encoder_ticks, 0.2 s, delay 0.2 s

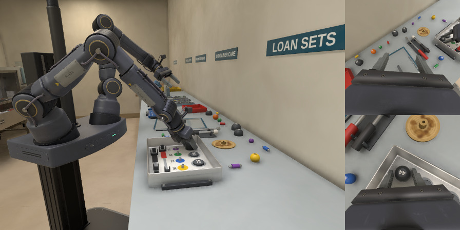R joints -23 65 1 85 27 14 110, 541 131 20, 24 53 -81, 91 -41 0, 51. L joints 56 -14 -4 123 55 44 62, 340 445 266, 78 -4 -62, -19 -97 -17, 76. Torso joints 527. Base. Camera 807 -670 366, -39 89 -24, 92 39 -3
1792,2785,2055,3015,2350,2202,3295,51,2682,1887,2003,3451,2679,2548,2757,76,527,0,0,2048

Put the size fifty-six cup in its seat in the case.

1741,2683,2001,3046,2356,2275,3340,51,2637,1989,2088,3412,2697,2380,2854,76,527,0,0,2048
